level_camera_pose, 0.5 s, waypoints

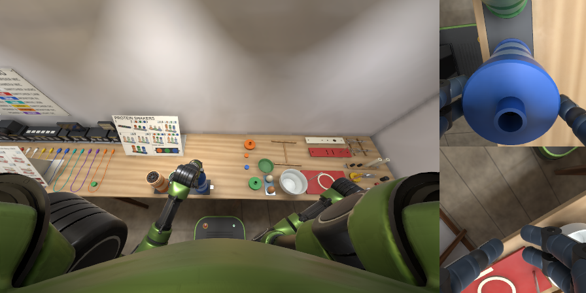R 518 758 95, 0 100 1, -88 -1 48, 16, tips 0 -17 145, 12 16 147, -12 16 147. L -117 772 258, 0 100 0, 20 0 98, 76, tips 0 46 145, 12 -47 147, -12 -47 147. Base. Camera 968, 0 86 51, 100 0 0
R630690274500600501412499548016t500500500i500500500m500500500 L471693315500600500520500598076t500500500i500500500m500500500 B500500500

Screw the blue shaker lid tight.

Rt500499501 L471693314500600500482500598091t500510500i500492500m500492500
